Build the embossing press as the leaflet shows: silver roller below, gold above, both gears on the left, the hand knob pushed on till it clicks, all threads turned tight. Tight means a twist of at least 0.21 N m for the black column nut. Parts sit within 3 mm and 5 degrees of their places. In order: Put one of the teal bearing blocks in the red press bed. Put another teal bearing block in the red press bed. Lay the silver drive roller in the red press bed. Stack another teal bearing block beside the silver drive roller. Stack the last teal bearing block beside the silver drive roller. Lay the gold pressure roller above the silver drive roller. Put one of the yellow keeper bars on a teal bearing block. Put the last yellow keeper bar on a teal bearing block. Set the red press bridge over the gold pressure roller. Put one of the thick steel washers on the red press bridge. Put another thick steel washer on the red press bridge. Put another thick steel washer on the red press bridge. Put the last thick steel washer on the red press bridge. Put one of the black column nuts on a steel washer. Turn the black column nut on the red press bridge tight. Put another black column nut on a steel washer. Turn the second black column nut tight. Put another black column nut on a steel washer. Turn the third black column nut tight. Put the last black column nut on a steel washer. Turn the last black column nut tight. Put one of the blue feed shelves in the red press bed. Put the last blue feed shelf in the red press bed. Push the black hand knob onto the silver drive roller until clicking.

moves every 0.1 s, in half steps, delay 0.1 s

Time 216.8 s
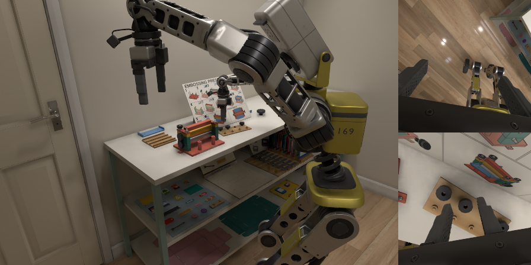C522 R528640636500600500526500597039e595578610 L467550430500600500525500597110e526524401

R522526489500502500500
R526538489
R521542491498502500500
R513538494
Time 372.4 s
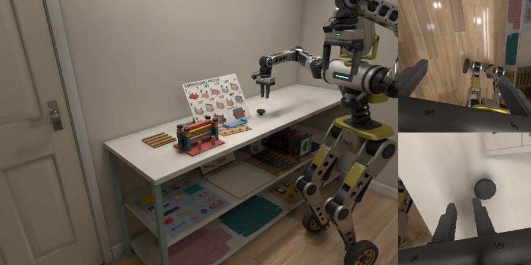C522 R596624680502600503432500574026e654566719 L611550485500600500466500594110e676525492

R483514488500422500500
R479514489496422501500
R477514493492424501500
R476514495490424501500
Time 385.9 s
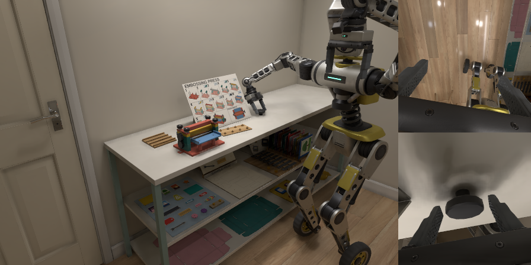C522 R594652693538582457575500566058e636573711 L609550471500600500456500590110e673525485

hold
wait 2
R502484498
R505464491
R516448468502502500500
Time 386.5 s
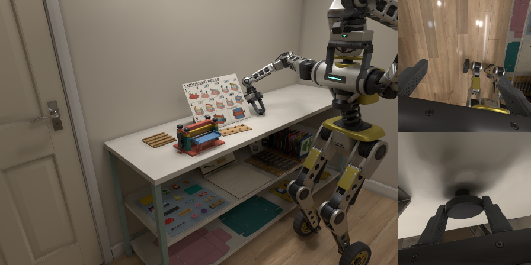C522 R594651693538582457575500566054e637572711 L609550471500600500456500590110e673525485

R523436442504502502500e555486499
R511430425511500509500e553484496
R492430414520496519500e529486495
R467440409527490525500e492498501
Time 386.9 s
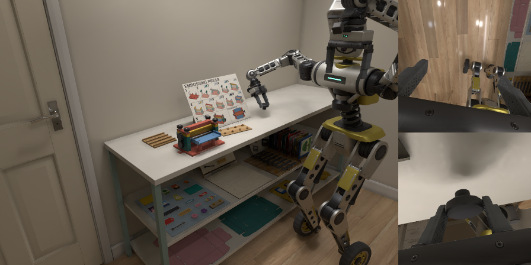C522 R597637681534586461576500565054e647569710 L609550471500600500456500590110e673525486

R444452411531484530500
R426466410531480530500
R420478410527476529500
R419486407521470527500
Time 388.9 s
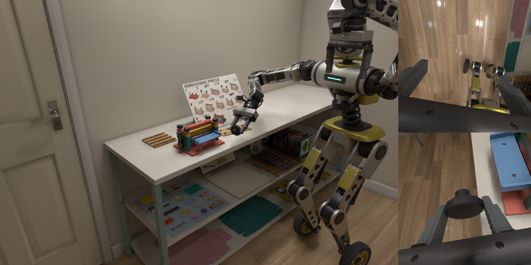C522 R536635571446561442427500568054e580594673 L609550471500600500457500590110e673525485

R494504497
hold
R500500502500500500500
B500500499
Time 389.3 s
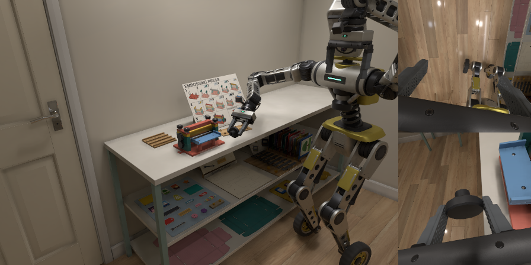C522 R534635568447558438424499565054e580595672 L609550471500600500457500590110e673525485

B500500489
B500500472
R500502504 L498500502 B500500456
B500500450
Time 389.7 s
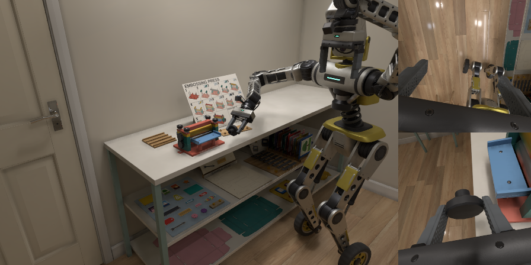C522 R533635576443558441428499569054e583595676 L603550475500600500462500592110e669525486

R500500502 L498500502 B500500454
L500500500 B500500467
B500500486
R500500496 L502500496
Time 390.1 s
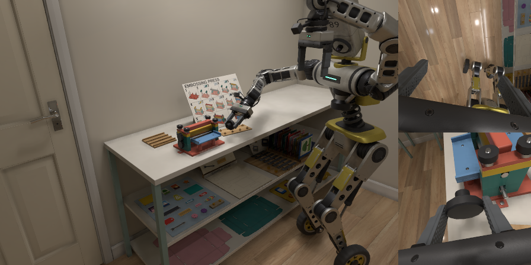C522 R532635594437558448437500577054e595595688 L588550485500600500473500596110e654525488

hold
hold
hold
R497508510509500489500
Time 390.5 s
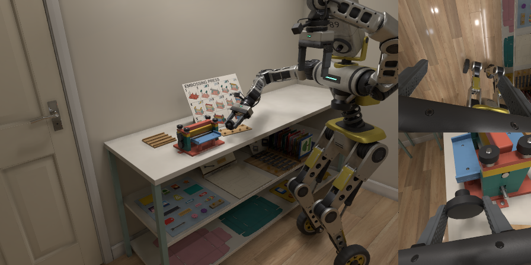C522 R532635593437558448436500577054e595595688 L589550485500600500473500596110e655525488

R496516518521500474500
R497522524533500460500
R499526526541500449500
R503524529546500441500
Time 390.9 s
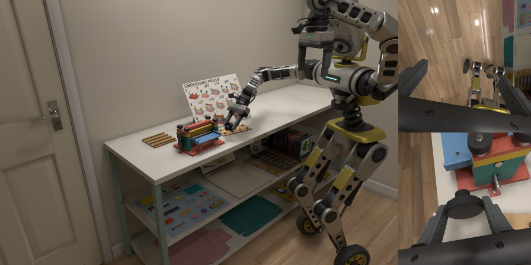C522 R531639598452579462437499577054e591590684 L589550485500600500473500596110e655525488

R504522531545500443500
R496522536528500465500
R483526540507500493500
R476524531481502526500
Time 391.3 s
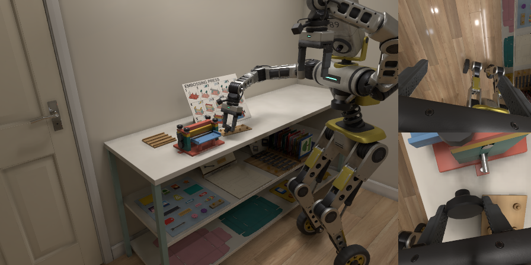C522 R531645605481597485436500577054e583586671 L589550484500600500473500596110e655525488

R472512517460502549500
R475504509452500559500
R479500509455500557500
R485500508462498546500
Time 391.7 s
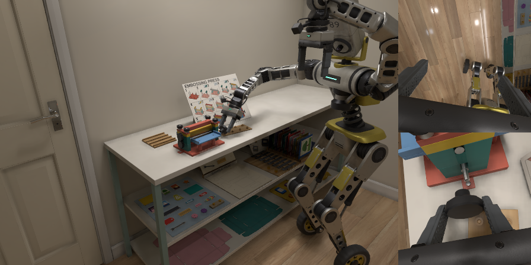C522 R525648609450577461437499578054e593591686 L589550485500600500473500596110e654525488

R489500509472498533500
R495500505486498518500
R500500502495500505500
hold
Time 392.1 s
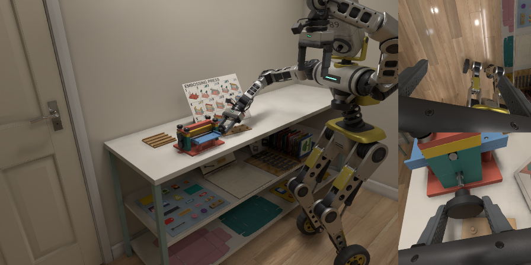C522 R523648611437558448436499577054e601596693 L589550485500600500473500596110e654525488

hold
hold
R496498498
R493498495500498500500
R491498495
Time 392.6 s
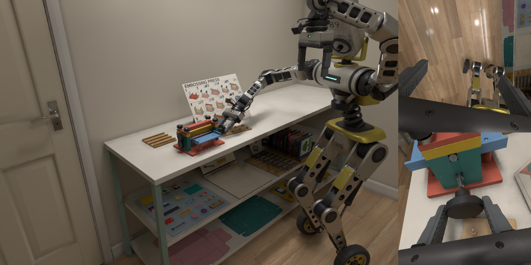C522 R522648611437558448437500577054e601596693 L589550485500600500473500596110e654525488

R493498493
R493500493
R493500495
R493500495
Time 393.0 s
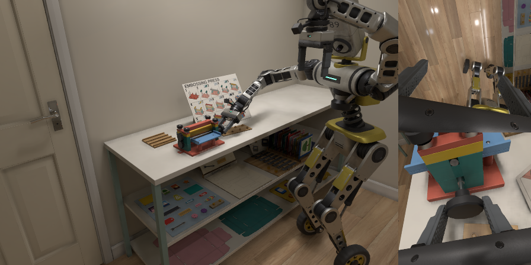C522 R520647609437558448436500577054e599596692 L589550485500600500473500596110e654525488

R493500493
R491500493e493498493
R491500493e491494493
R493500495
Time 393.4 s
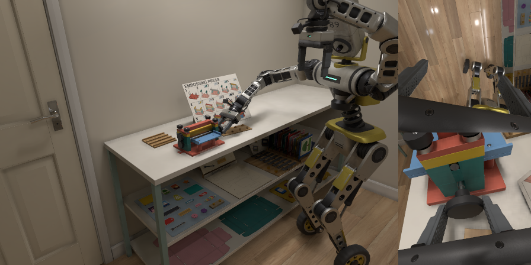C522 R519647607437558448436500577054e598597690 L589550485500600500473500596110e654525488

R493500495
R493500493
R493500493
R493500493
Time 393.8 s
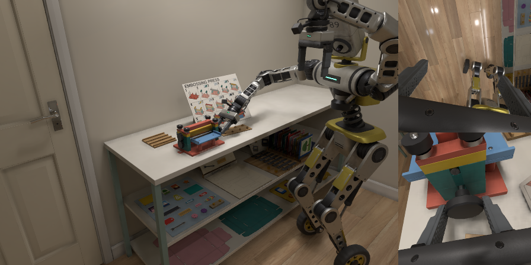C522 R517647606437558448436500577054e596596688 L589550485500600500473500596110e654525488

R493500493
R491500493
R487500490
R484500486
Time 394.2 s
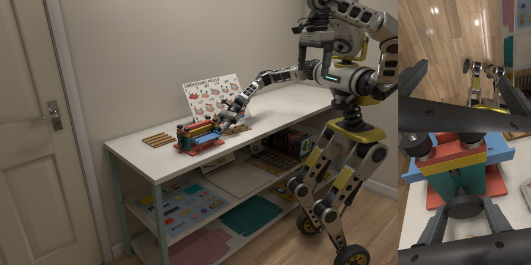C522 R517647606437558448436500577054e596596688 L589549485500600500473500596110e654525488

R482500486
R482500484498500502500 L497502496
hold
hold
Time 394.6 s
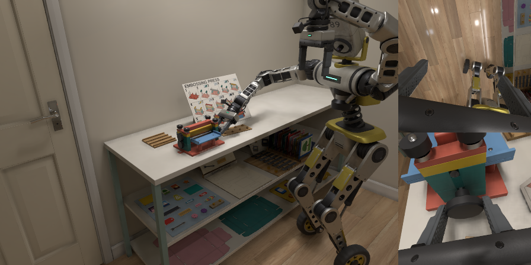C522 R516647606438558448436500577054e595596687 L590549485500600500473500596110e654525488

hold
R488500486
R491500491 L494504499
R497500496
R500500498
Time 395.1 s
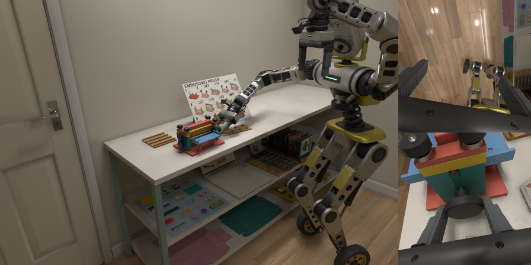C522 R516647606437558448436500577054e595596687 L589549485500600500473500596110e654525488

R504500500
R507500505
R509500505
hold
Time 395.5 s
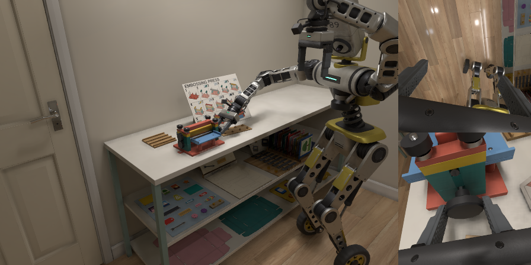C522 R517647606437558448436500577055e596597688 L589550484500600500473500596110e654525488

hold
R504500502500498500520
R504498502
R511488507
R516476514
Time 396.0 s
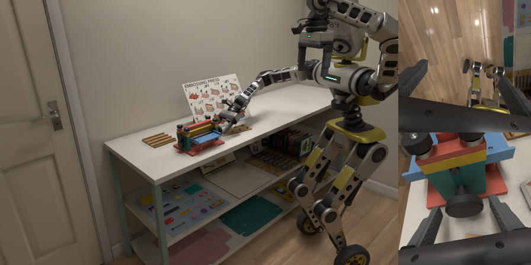C522 R517647606437558448436500577074e596597689 L589550485500600500473500596110e654525488

R522466519
R524458521
R528444522
R531428524
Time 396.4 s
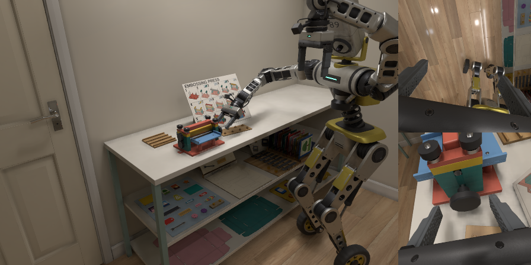C522 R522640610437558448436500577074e600593694 L589550485500600500473500596110e654525488

R533420526e530454534
R531420526
R524436521
R517456512
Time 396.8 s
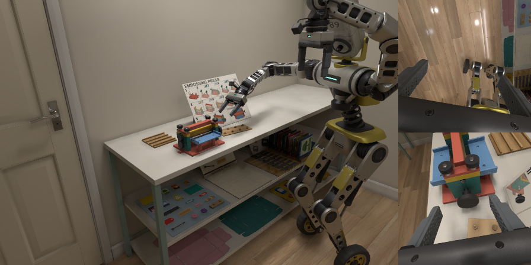C522 R529623616437557448436500577074e607584702 L589550484500600500473500596110e654525488

R509478505
hold
hold
R498500500
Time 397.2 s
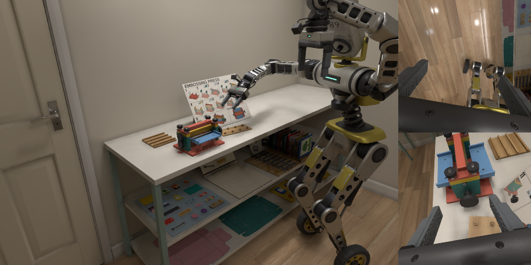C522 R531617618437558447436500577074e610582704 L589550484500600500473500596110e654525488

hold
hold
hold
hold
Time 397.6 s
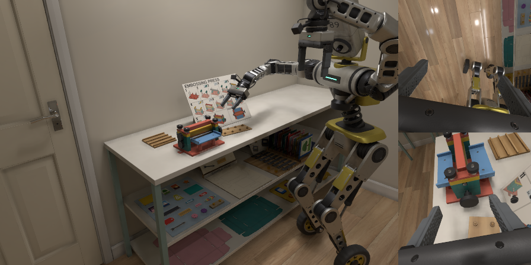C522 R531617618437558447436500577074e610582704 L589550485500600500473500596110e654525488

hold
hold
hold
hold
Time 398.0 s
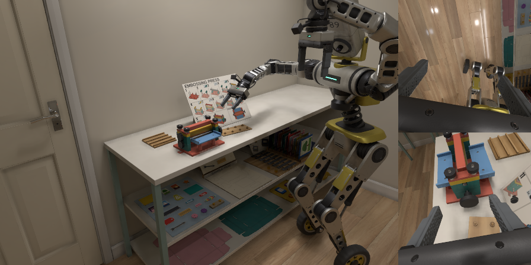C522 R531617618437558447436500577074e610582704 L589550485500600500473500596110e654525488

done
